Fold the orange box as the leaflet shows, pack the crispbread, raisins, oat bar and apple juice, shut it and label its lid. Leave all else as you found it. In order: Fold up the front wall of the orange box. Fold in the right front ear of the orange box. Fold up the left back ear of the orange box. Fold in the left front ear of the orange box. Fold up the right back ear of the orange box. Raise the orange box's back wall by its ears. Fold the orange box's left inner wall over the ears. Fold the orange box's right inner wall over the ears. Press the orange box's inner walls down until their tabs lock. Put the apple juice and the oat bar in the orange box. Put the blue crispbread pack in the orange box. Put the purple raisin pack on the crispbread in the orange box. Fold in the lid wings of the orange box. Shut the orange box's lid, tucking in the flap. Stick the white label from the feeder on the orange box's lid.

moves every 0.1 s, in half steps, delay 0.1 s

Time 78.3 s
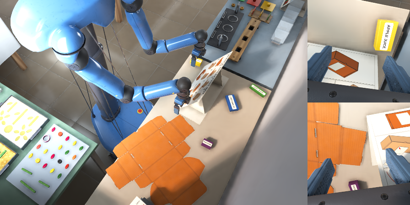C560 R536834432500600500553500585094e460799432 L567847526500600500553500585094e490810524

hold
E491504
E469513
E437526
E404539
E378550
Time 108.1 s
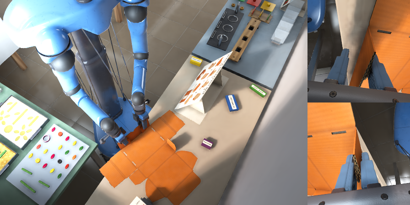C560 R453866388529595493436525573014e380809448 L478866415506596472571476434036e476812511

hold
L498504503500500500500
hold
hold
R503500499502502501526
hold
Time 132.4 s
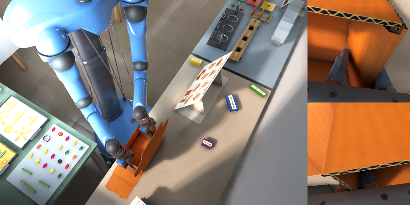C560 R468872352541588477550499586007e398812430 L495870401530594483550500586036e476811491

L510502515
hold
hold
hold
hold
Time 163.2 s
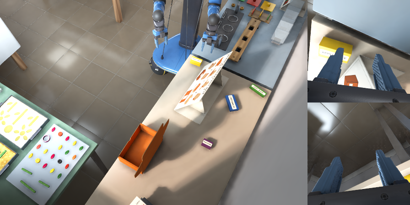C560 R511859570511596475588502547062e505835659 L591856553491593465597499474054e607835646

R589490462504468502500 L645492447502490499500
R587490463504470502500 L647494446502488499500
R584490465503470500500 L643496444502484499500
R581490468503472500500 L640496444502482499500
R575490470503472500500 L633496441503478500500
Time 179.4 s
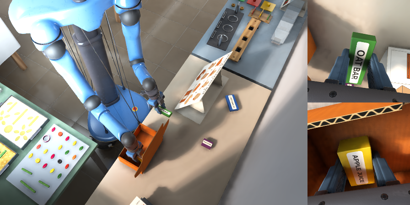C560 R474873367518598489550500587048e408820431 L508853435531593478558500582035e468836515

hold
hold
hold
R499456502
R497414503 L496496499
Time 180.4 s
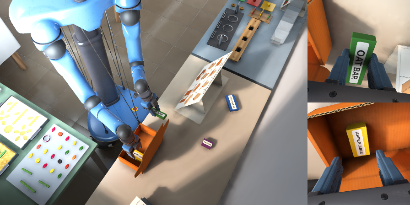C560 R472851368519598489551500586062e409819429 L500847428534591476557500582035e467835510

R455490476498506495495 L437482408498498499500
R438494465496508494495 L438488400499498502500
R420492455496512494495 L439494396501498504500
R410494449496512494500 L442500395504498508500
R405498445496510494495 L447506397505496510500
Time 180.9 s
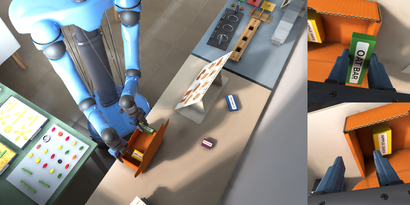C560 R457847360522596485557500582054e401822428 L483843402535591477555500584035e464828486

R406502448496510494495 L454510403506496513500
R413508452496508494495 L461516412507496515500
R424510456497506497495 L469522419510496520500
R437512463497504497496 L476522430512496521500
R463508479 L489514460505496515500
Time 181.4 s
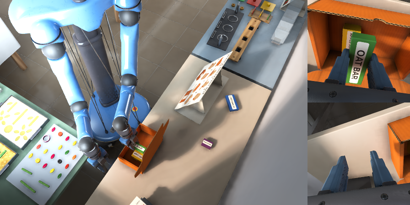C560 R430848345526594479563500577039e390824426 L469848374522597488551499586035e461811461

R487504495500502500500 L498506489500498506500
R499498502
hold
hold
hold
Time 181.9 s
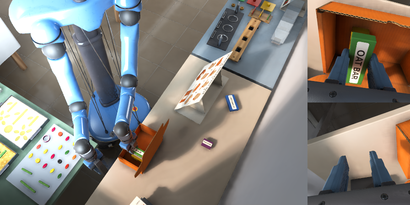C560 R427849343527594478564500577040e387825426 L468849371518598489550500587035e461806456

L514532490
L524564485
L518566491500500500500
L507554498500500500500
L502536501
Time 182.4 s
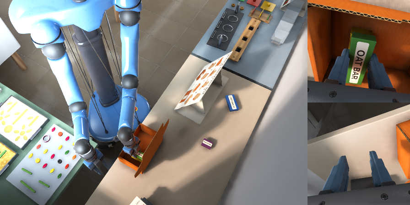C560 R427849343527594478564500577040e387825426 L472859369518598490550500587035e463804455

L499522502500500500514
L499510502
L500504500
hold
hold
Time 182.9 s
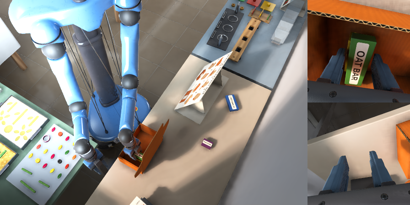C560 R427849343527594478564500577040e387825426 L472866369518598490550500587049e463804455

hold
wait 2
L500498500
R500494500 L500492500
R500482500e500484500 L500482500e500484500
R500470500e499470502 L499472502e500468500
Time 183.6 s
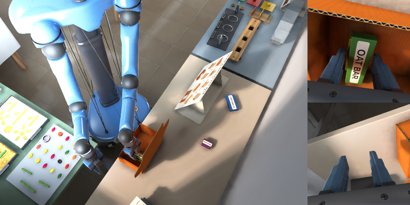C560 R427848343527594478564500577040e387824426 L472864369518598490550500587049e463804455

R499462502e499460502 L499462502e500460500
R499456502e500458500 L499454502e500460500
R500448500e501458496 L500448500e500460500
R500454500e501460498 L500454500e500462500
R500460500e500462500 L500460500e500462500
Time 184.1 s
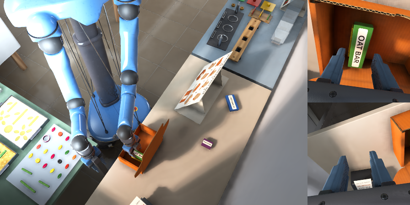C560 R427837343527594478564500577040e388814425 L472854369518598490550500587049e463794455

R500460500e500462500 L499462502e500462500
R500460500e500460500 L499462502e500460500
R502460501e499460502 L500460500e500458500
R501460503e500460500 L500458500e500458500
R499458502e500460500 L502458501e500460500
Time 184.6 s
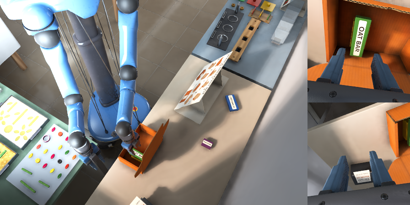C560 R428825343527594478564500577040e388803425 L472841369518598490550500587049e463783455

R500460500e500460500 L502462501e500460500
R500462500e500460500 L500462500e500460500
R500462500e500460500 L499462502e500460500
R500460500e500460500 L499458502e500460500
R500458500e500460500 L500458500e500460500
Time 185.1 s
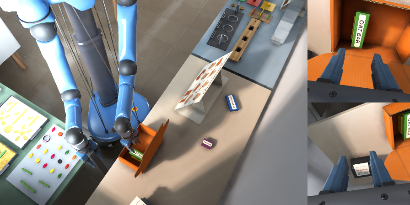C560 R427814343527594478564500577040e388792425 L472830369518598490550500587049e463772455

R499458502e500460500 L500460500e500460500
R500460500e500460500 L500460500e500460500
R500464500e499460502 L499462502e500460500
R500470500e499462504 L500470500e500458500
R499480502e499472504 L500482500e500470500
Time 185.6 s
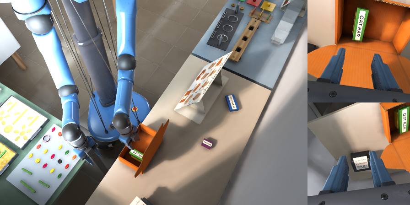C560 R428803343527594478564500577040e388781425 L472819369518598490550500587049e463761455

hold
hold
L500498500
hold
hold
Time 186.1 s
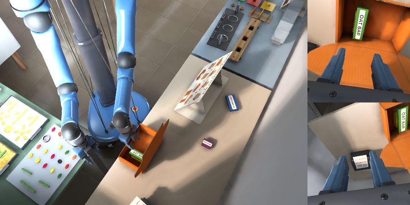C560 R427802343527594478564500577040e387777426 L472818369518598490550500587049e463757455

hold
B501504494
R500498500 B503510483
B506516470
B509522459
B511528449
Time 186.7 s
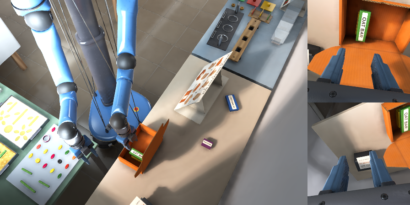C560 R422802343526594477568499573040e387777428 L468818367518598489554500584049e464757453

B512532441
B514535434
B516538429
B517539426
B517539425
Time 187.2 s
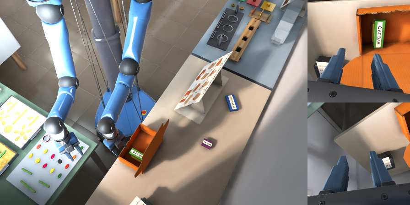C560 R402801347519594472583500556040e387777437 L452818359515598485572500569049e468757444

B516539426
B515538429
B514534435
B513530442
B510526451
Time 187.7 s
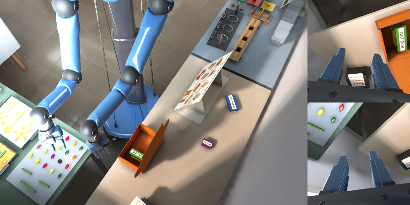C560 R382802356512594468594500533040e390777448 L433818355510598482587500549049e469757432

B508521461
B505515472
B503508484
hold
hold
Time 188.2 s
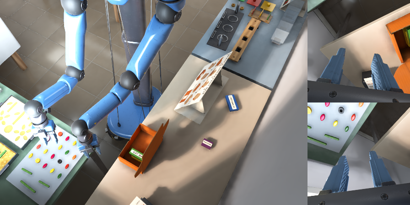C560 R370802363506594466598500517040e392777452 L421818354507598481594500534049e469757426

hold
hold
hold
hold
L516496530497506499525
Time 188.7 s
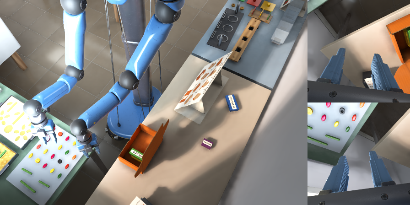C560 R369802364507594466598499517040e392777453 L420818355508598481594500534049e469757426

L530492563496510500500
L541490581496512500500
L548486589493512498500
L556486592492512497500
L562486592495512498500
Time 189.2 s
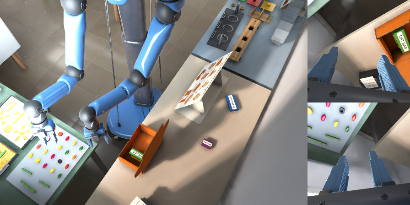C560 R370802364506594466598499517040e392777452 L429816371506597476596501526074e480774441

L569488592495510498500
L575488591495506498500
L583486590495502498500
L595486586495500498500
L607488579495494498500
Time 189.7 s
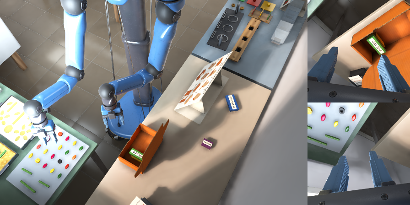C560 R370802364507594466598499517040e392777452 L448812396505595470598501519074e499786464

L621490572495486498500
L636492555497478497500
L647494539499468496500
L653500521499458496500
L660504504500448496500
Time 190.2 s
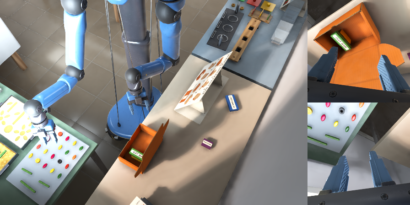C560 R370801364506594466598500517040e392777452 L483809413511594467594500534074e522788487

L659508491501440497500
L653512481501436497500
L650518471504432499500
L652522466504424499500
L655528463503416501500
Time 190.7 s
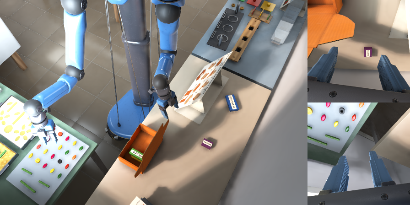C560 R370801364506594466598500517040e392777452 L525812410527594480561499579074e516787495

L656534465503412501500
L652538472503410501500
L647542481501406502500
L641546494499406503500
L634550509498408501500
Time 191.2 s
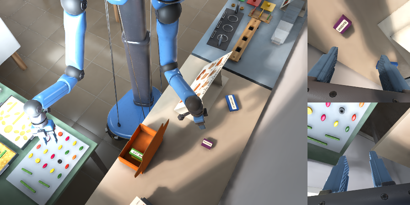C560 R370802364506594466598500517040e392777452 L566822402529595508482497598074e519788468

L626552523498410501500
L617554537496414500500
L605554552497420497500
L593552565497428499500
L581550574497438499500
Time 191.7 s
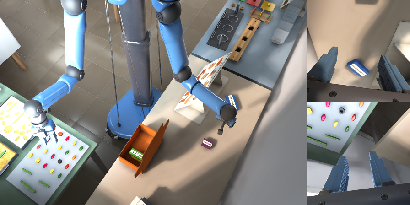C560 R370802364506594466598500517040e392777452 L599837409513596525416497554074e537783454

L572546578497444497500
L565544580499450496500
L557542583499456498500
L550540586499462498500
L546536587499466498500
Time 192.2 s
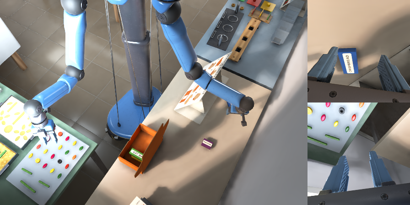C560 R370802364506594466598499517040e392777452 L617849428501596526400499509074e551778456

L536528574501472497500
L519514538501486497500
L505502509
L500500500500500500500
hold
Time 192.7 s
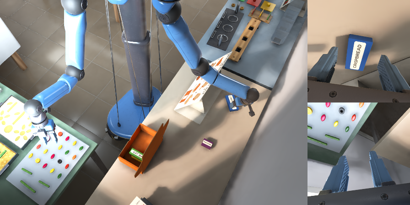C560 R370801364506594466598500517040e392777452 L626857445496597526401500485074e558776460

hold
L493532522502500499497
L488564543
L490562542502500499500
L496546529
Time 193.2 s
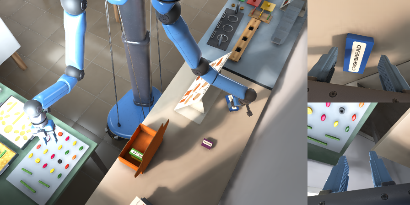C560 R370802364506594466598500517040e392777452 L624864450496596527401500484074e558776461

L498538522
L497532520
L498518511
hold
hold
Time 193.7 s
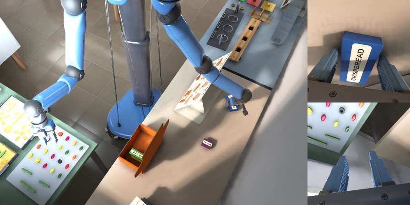C560 R370802364506594466598500517040e392777452 L623874456496596527401500484071e562774462

L500500500500500500495
hold
L500498500500500500495
L500498500500500500495
hold
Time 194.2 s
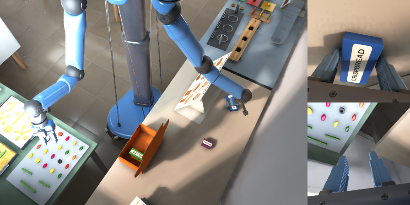C560 R370802364506594466598500517040e392777452 L623874456496596527401500484061e562773462

L500500500500500500495
hold
L500500500500500500495
hold
L500500500500500500495
L500496500500500500504
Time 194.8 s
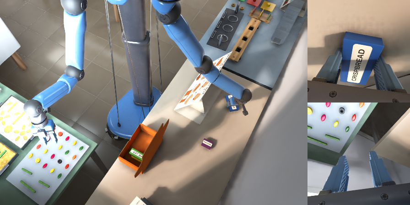C560 R370802364506594466598500517040e392777452 L623874456496596527401500484056e562773462

L502482493
L502464482
L504438466
L507424457
L504450471
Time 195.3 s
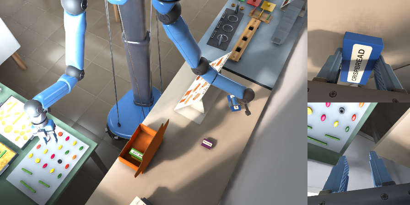C560 R370801364506594466598500517040e392777452 L624866452496596527401501485056e558776461

L501482491
hold
hold
hold
L500500500
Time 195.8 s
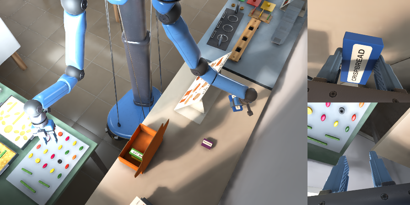C560 R370801364506594466598500517040e392777452 L625859448496596527401500484056e557776461

L495486481500510500500
L489464449500526500500
L483450427502538499500
L475444422503544501500
L468440422503548501500
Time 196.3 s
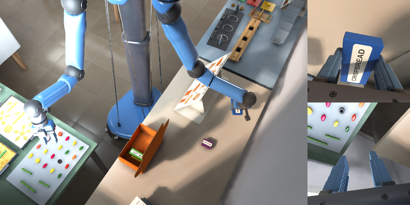C560 R370801364506594466598500517040e392777452 L622851436502596528400501506056e553778458

L461438425503552501500
L450436429502558499500
L439434435504566499500
L425434443504570499500
L410436448506574498500
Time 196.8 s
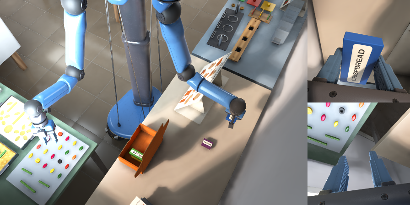C560 R370802364506594466598500517040e392777452 L608833416519595525419500559056e540782455

L397438460505578496500
L387442472504580494500
L377448485503580492500
L368456496502580493500
L361464505502578493500
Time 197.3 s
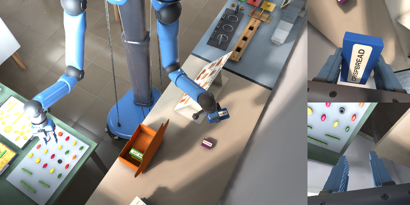C560 R370802364506594466598500517040e392777452 L577817407538592507482500598056e521788468

L356472514500574494500
L356480520500570494500
L357488524498564494500
L364496526497556497500
L371502525497550499500
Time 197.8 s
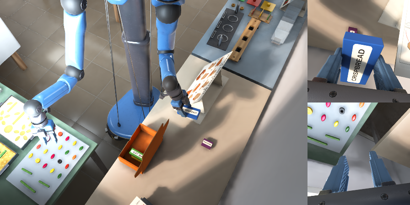C560 R370802364506594466598500517040e392777452 L541811412541590482542499591056e514787497

L376508523497544499500
L380516522497540499500
L379524520500536500500
L379534514501528502500
L377544508501522504500
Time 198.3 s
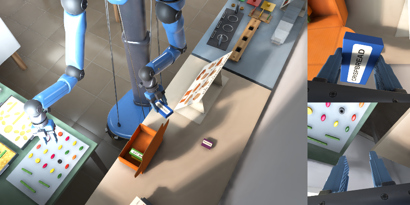C560 R370801364506594466598500517040e392777452 L504814419531588464577499564056e531784502

L386556492504510505500
L403570475509498507500
L429576454510486509500
L457576437511474511500
L481572428511466511500
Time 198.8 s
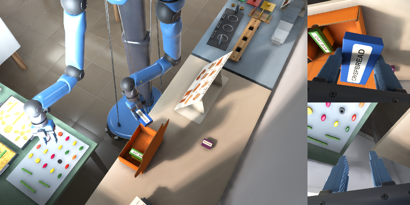C560 R370802364506594466598500517040e392777452 L478831412527591469577499564056e523788485

L499566423509464512500
L512560423507462512500
L518554423507462512500
L516536445505472509500
L509514478
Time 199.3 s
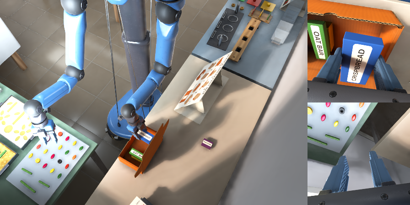C560 R370802364506594466598500517040e392777452 L479847393524596485554499584056e509788469

L501502497
hold
hold
hold
hold
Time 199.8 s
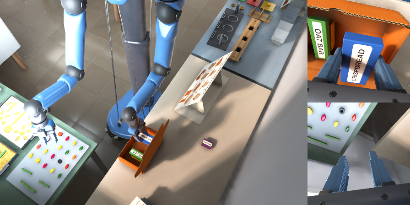C560 R370801364506594466598500517040e392777452 L480849391524596487550500587056e507788466

L499500498
hold
hold
L509542496497500499500
L520586490497498499500
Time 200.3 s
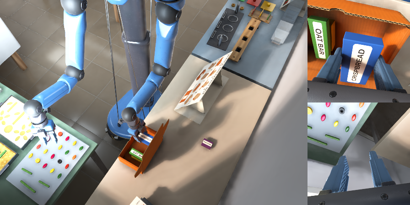C560 R370802364506594466598500517040e392777452 L480850390524596487550500587056e507788466

L516598492
L507586495
L500562500
L499536503500500500514
L501516502
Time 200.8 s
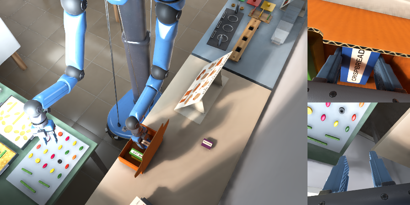C560 R370802363506594466598500517040e392777452 L482872389525596486549500587056e505787462

hold
hold
L500502500
hold
hold
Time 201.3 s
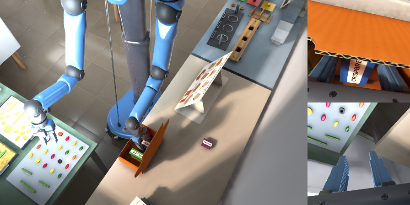C560 R370802364506594466598500517040e392777452 L483873389525596487549500587070e505787461

hold
hold
hold
hold
L501500502
hold
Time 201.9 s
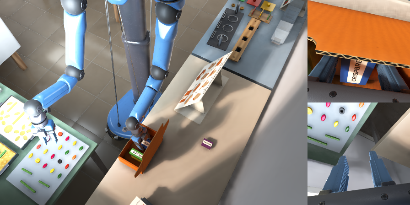C560 R370801364506594466598500517040e392777452 L482873389525596486549500587070e505787461

hold
L500498500
hold
L500492500
L498458501
L495422504
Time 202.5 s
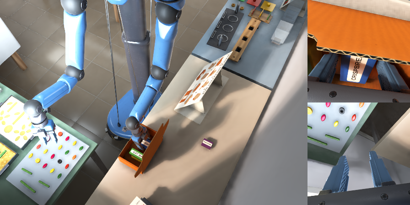C560 R370802364506594466598500517040e392777452 L483871389525596487549500587070e505787461

L496406506
L497404508500502500500
L503410525500510500500
L514416542499520498505
L524418553501522497500
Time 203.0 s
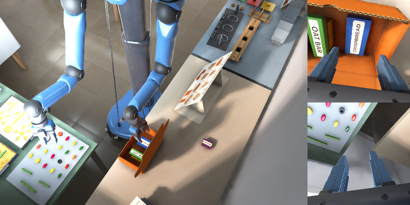C560 R370802364506594466598499517040e392777452 L482846393523596484554501584070e509788469

L531416554501522497500
L543414557501520497500
L556416558499516498500
L577422556
L597430553502498499500
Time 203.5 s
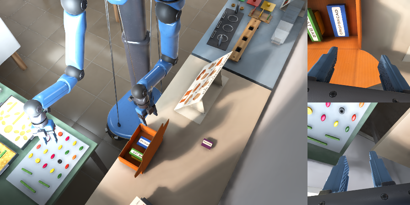C560 R370802364506594466598499517040e392777452 L494823408521596480568501573075e519788485

L618450541502482499500
L636472526500468500500
L641500505500452500500
L640526486500438500500
L631548468502428499500
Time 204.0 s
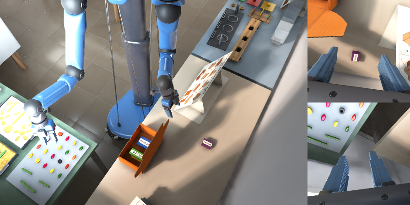C560 R370801364506594466598500517040e392777452 L528816415524596487544501590075e516786498

L621562452502420499500
L608570442500418500500
L594574437498418501500
L578574434498420501500
L564574433498422501500
